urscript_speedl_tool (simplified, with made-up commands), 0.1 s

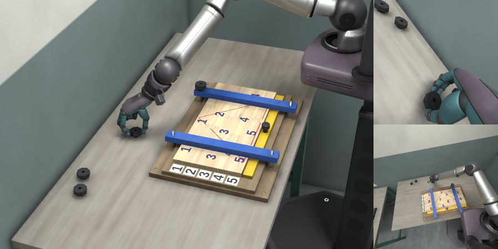R -191 1136 1540, 0 100 0, -100 0 -7, 33, tips 15 21 125, 24 69 126, 7 69 126, -10 40 66, -21 39 59. Base. Camera 1148, -1 59 81, 100 2 0

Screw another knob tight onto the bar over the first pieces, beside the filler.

speedl(in_tool([0.000, 0.000, 0.000, 0.00, 0.00, 0.00]), a=5)
rq_move(212)
set_thumb([0.005, 0.061, -0.022])
set_index([-0.007, -0.036, -0.013])
set_middle([-0.001, -0.031, -0.013])
set_ring([0.000, 0.000, 0.000])
set_little([0.000, 0.000, 0.000])
set_base([0.000, 0.000, 0.00])
